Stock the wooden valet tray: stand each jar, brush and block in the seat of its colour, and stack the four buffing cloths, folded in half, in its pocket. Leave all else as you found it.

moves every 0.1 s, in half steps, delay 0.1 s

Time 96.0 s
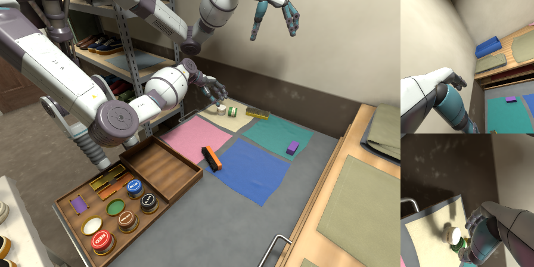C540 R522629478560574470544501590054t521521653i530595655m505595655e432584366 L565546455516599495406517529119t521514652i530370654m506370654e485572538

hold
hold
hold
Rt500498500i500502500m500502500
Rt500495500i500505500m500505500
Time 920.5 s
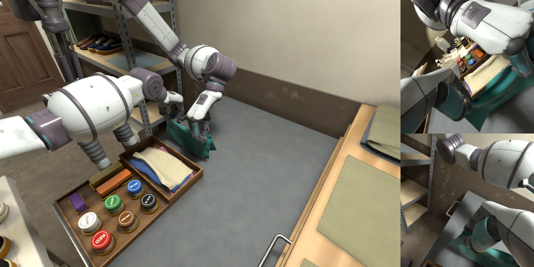C540 R465618421491599508567501574000t522550652i531567654m507565654e383558306 L496618392511599490567500574000t522451651i531433654m506435653e470583515

hold
hold
hold
hold
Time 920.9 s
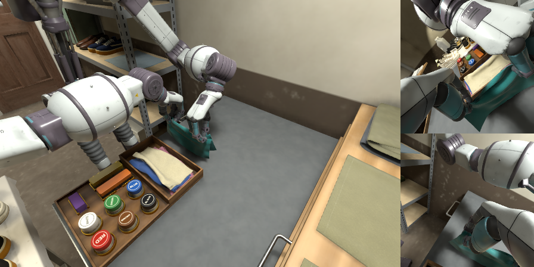C540 R465618421491599508567501574000t522550652i531567654m507565654e383558306 L496618392511599490567500574000t522451651i531433654m506435653e470583515

hold
hold
R500504500 L499504498
R497508500 L499508498
R496516498 L498516497
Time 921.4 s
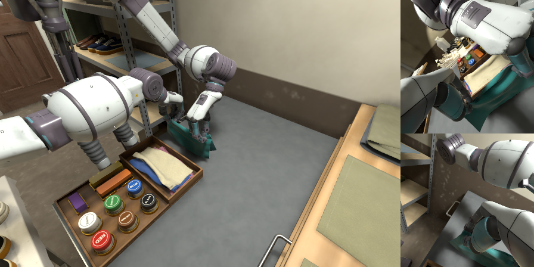C540 R465619421491599508567501574000t522550652i531567654m507565654e383558306 L496618392511599490567500574000t522451651i531433654m506435653e470583515

R497522495 L497522495
R490524490 L490526490
R486522483500500497500 L485524486
R480516478 L481518479
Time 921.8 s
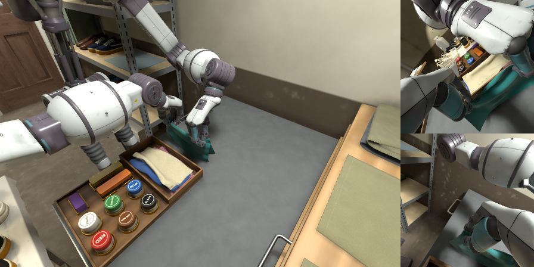C540 R463623419491599508567501574000t522550652i531567654m507565654e381559306 L495623391511599490567500574000t522451651i531433654m506435653e468584515

R476512476 L477512474501500502500
R476508473499500498500 L476508473503500500500
R476508473498500497500 L476506473503500500500
R476508473499500496500 L476508473503500500500e491512472
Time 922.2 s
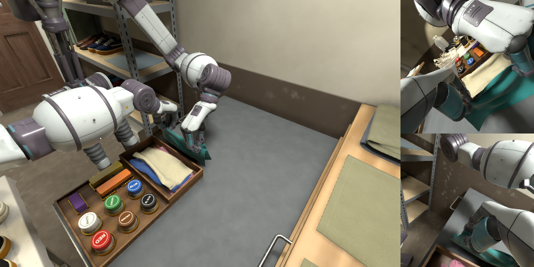C540 R459625414492599507567500574000t522550652i531567654m507565654e374558303 L490625386511599491567499574000t522451651i531433654m506435653e467586511

R476506476 L476506473503500500500
R474508474502500496500 L475508471506500501500
R474508474503500493500 L476508473
R473510472503502493500 L476510473506500501500
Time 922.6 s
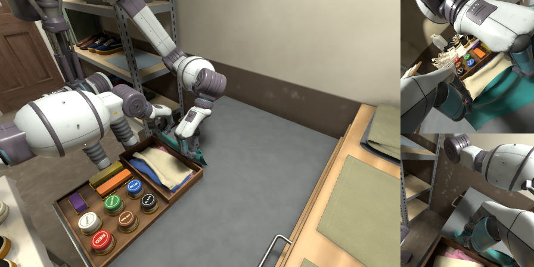C540 R454627409496600508567497574000t522550652i531567654m507565654e367555300 L485627380510599494567498574000t522451651i531433654m506435653e466588505

R474510474501502492500 L476510473507498500500
R474510474503500490500 L478508472507498500500
R474512474504500492500e456478482 L476512473507500500500
R477512474504500492500 L478510476507500500500
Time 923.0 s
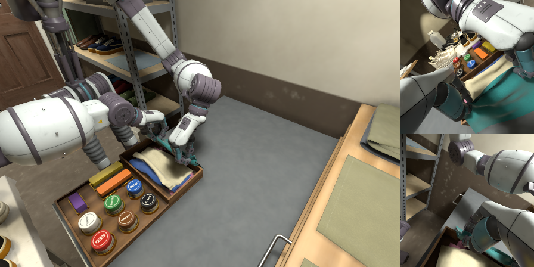C540 R449629404502599510567492574000t522550652i531567654m507565654e357553297 L481629375510599498567494574000t522451651i531433654m506435653e465589499

R481510479504500492500 L482510478507500500500
R485508486 L487506485
R491504491502500496500 L493504490503500500500
hold
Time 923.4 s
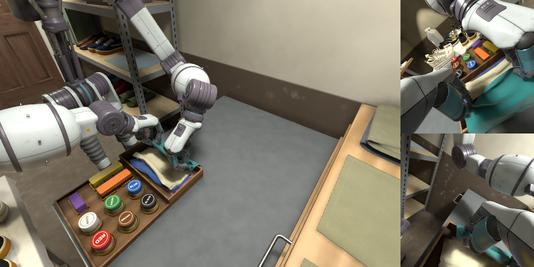C540 R446630400506599512567487573000t522550652i531567654m507565654e350550295 L478630372510599502567491574000t522451651i531433654m506435653e465589493

hold
hold
R500500500
hold
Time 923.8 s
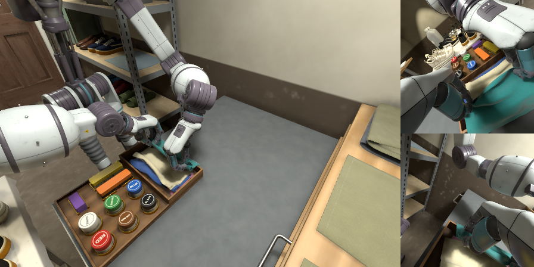C540 R446631400507599513567486573000t522550652i531567654m507565654e349549295 L477630371510599503567491574000t522451651i531433654m506435653e465590492

hold
hold
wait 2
L499500498
R499502498 L498502497
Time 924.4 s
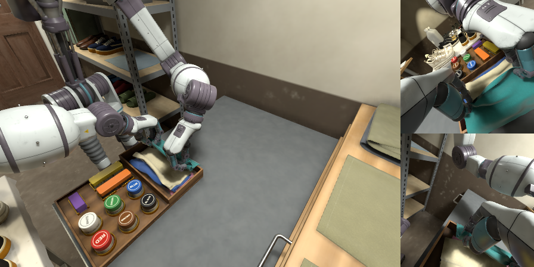C540 R446631400507599513567486573000t522550652i531567654m507565654e349549295 L477631371510599503567491574000t522451651i531433654m506435653e465590492

R498502497 L494502495501500502500
R494504495500500497500 L491504491503500500500
R493504493 L489504488503500500500
R491504491502500496500 L488506486503500500500
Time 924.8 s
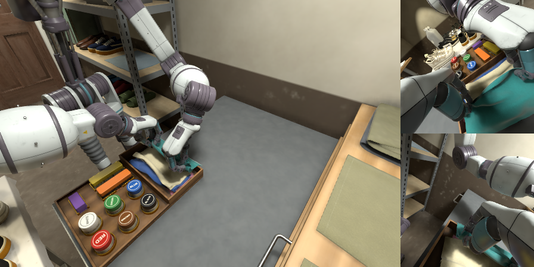C540 R445631399508599513567485573000t522550652i531567654m507565654e348549294 L476631370510599504567491574000t522451651i531433654m506435653e465590491

R493504490502500496500 L488504486504500502500
R490506490502500496500 L488504486
R490506490500500497500m500494497 L490504485503500500500
R490506490502500496500 L488506486503500500500
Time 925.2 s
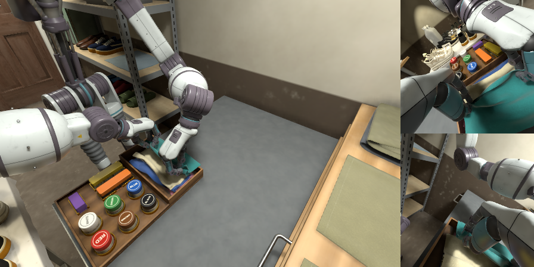C540 R443632397510598514566483573000t522550652i531567654m507565654e345548294 L474632367508599506567490574000t522451651i531433654m506435653e464590488

R491506491502500496500 L487504485503500500500
R491506491502502496500 L488504486
R493504493 L488504486502500499500
R494502495500500497500 L490504490
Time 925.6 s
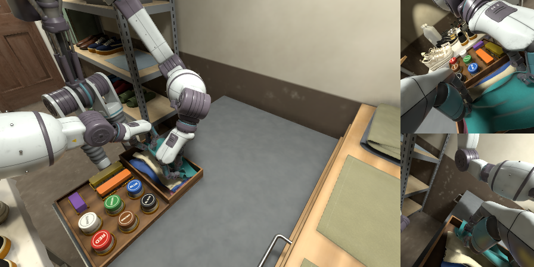C540 R442633395513598515566480572000t522550652i531567654m506564654e342546293 L471633365508599508567488574000t522451651i531433654m506435653e464590484

R497502495 L493502493
L498502497501500502500
L499502498
hold
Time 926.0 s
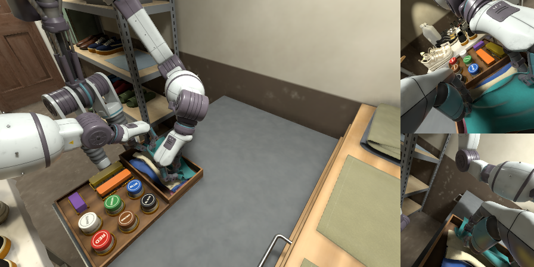C540 R441633395514598515566479572000t522550652i531567654m506564654e340546293 L470634363508599509567488573000t522451651i531433654m506435653e463590483

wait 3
R499500498
L499500498
R497500495
R494500495 L498500497
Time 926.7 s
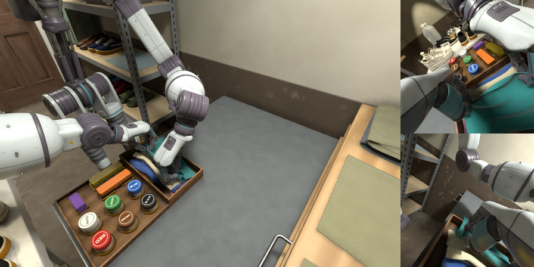C540 R441633394514598515566480572000t522550652i531567654m506564654e340545293 L470634363508599509567488573000t522451651i531433654m506435653e463590482

R493500493 L498502497
R493500493 L495502496
R493500493 L496502498
R493500493 L498502497
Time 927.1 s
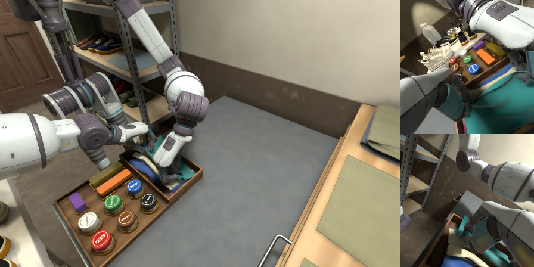C540 R440633393514598515566480572000t522550652i531567654m506564654e339544292 L469634363508599509567488573000t522451651i531433654m506435653e463591482

hold
R498500497 L499500498
hold
hold
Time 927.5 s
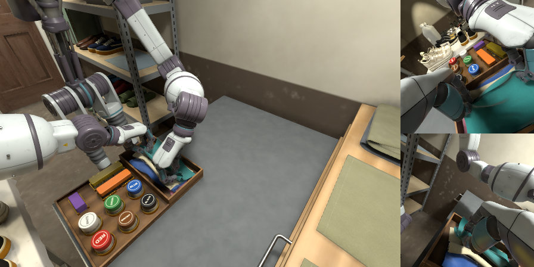C540 R439633392514598515566479572000t522550652i531567654m506564654e338543292 L469634362508599509567488573000t522451651i531433654m506435653e463591481

hold
Rt502515494i498488495m500496497 Lt501486495i499511496m500503499
Rt501503498i499498498m500504499 Lt500497498i499501498m500496500
Rt500491501i499509500m500513501 Lt500509501i499491500m500488501
Rt500486502i500513500m500514501 Lt499513502i499487501m500486502
Rt501485502i500513500m500511501 Lt500514503i500487502m500489502
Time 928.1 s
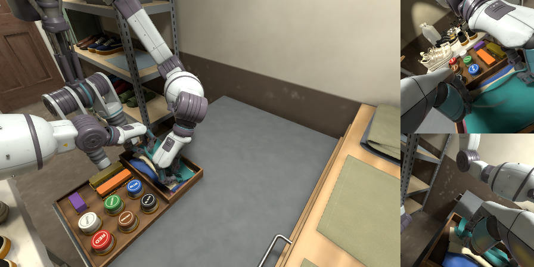C540 R439633392514598515566480572005t521546652i530571654m506572654e338543292 L469634362508599509567488573006t522454651i530429653m506427653e463591481

Rt500492501i500507500 Lt500507501i500494501m500495501
hold
Ri500500501
Rt500501500i500499501
hold
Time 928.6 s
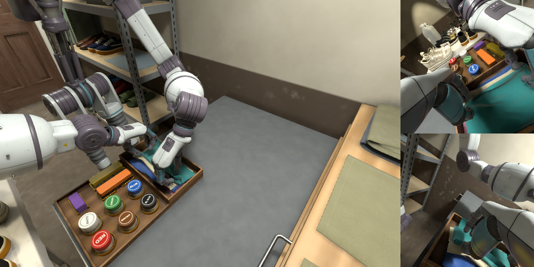C540 R439633392514598515566479572025t521535653i530581654m506580654e338543292 L469634362508599509567488573024t522464653i530420655m506420655e463591481

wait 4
L499500498
R499498498
R498496497498500501500 L498496497
R495492493497500502500 L495492496498500501500
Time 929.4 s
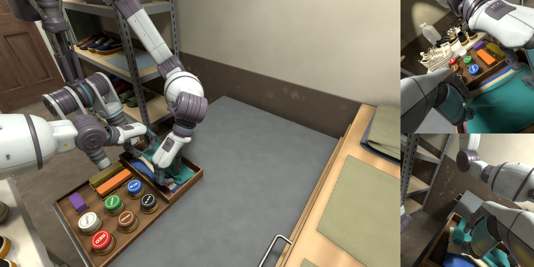C540 R439633392514598515566480572023t521536653i530580655m506580654e338543292 L469634362508599509567488573024t522464653i530420655m506420655e463591481

R493490493495500503500 L493488493497500502500
R491486491495500503500 L491488491495500503500
R491486491496500505500 L493486490495500503500
R491484491496500505500 L491484491496500505500e491504494
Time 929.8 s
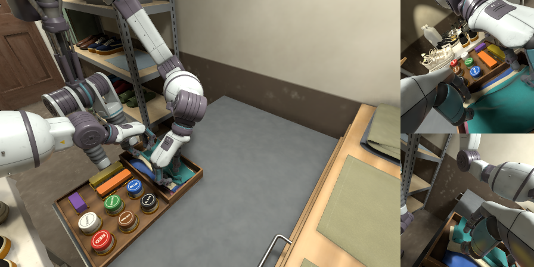C540 R437631390512599512566483573023t521536653i530580655m506580654e337541291 L468632361507600507567490574024t522464653i530420655m506420655e462591481

R491484491495500506500 L494482492496500505500
R493482493493500505500 L494482492495500503500
R494482495493500505500 L497482495497500502500
R496480498495500506500 L499480498497500502500
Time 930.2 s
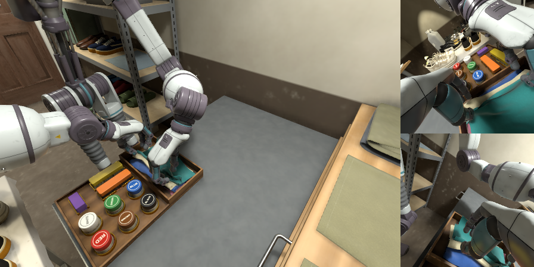C540 R435628388508599509567488573023t521536653i530580655m506580654e336539290 L466629359504600504567494574024t522464653i530420655m506420655e461591480

R500480500495500506500 L504480499497500502500
R502480503493500507500 L507480503497500502500
R504482509492500506500 L508482504498500504500
R505480511493500505500 L511482505
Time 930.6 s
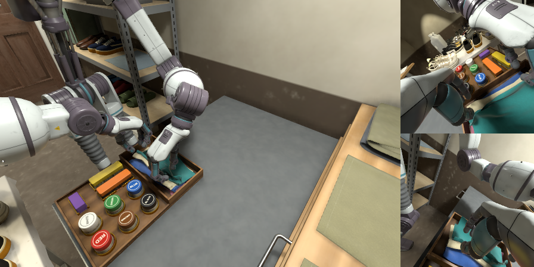C540 R435625388504600505567493574023t521536653i530580655m506580654e338538289 L466625359502600502567497574024t522464653i530420655m506420655e462591480

R505484511496500505500 L510484503498500501500
R504486509496500505500 L508486504498500501500
R503490508 L505490504
R502492506497500502500 L502492503
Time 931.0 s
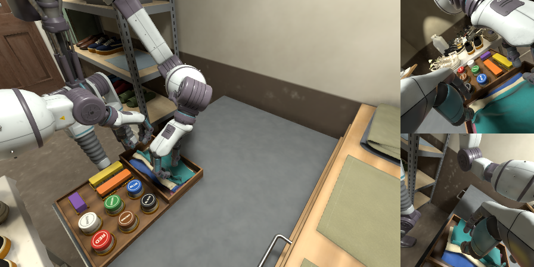C540 R436621390501600501567498574023t521536653i530580655m506580654e341540290 L468621359501600501567499574024t522464653i530420655m506420655e463590481

R502496503 L500496500498500501500
L500498500
hold
hold
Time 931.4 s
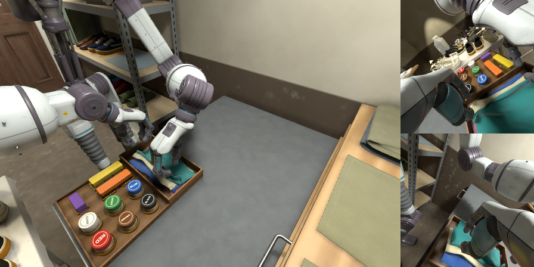C540 R436620391500600500567500574023t521536653i530580655m506580654e343541290 L468620360500600500567500574024t522464653i530420655m506420655e463590481

hold
Rt500503500i500495500m500497500 L501502502t500497501i500505500m500504500
R502502503502500499500t500505500i500494500m500496500 L502502503t500495501i500506500m500506500
R505506507i500493499m500496500 L506504505t500495500i500506500
R509508509503500498500t500504500i500495499m500496500 L507506507t500493500i500506500m500506500
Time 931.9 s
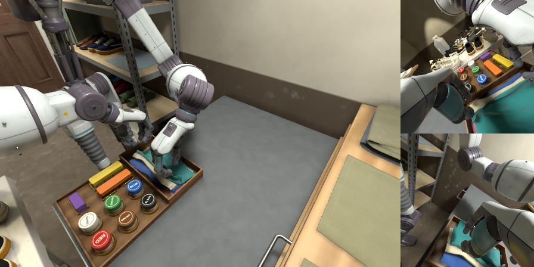C540 R436620391500600500567499574016t522539653i530575655m506577654e343541290 L469621360500600500567500574016t522461654i530424655m506424655e464590482

R511510512503500498500t500504500m500496500 L512510511t500495499i500504499m500502499
R512512514502500496500t500504500i500498500m500496500 L514510512t500489496i500507497m500504498
R512512514502500496500t500504499i500498500m500499500 L515510514t499499500i500501500m500501500
R512512514505500497500t500501500i500500501m500499500 L514510512t500495499i500504500m500502500
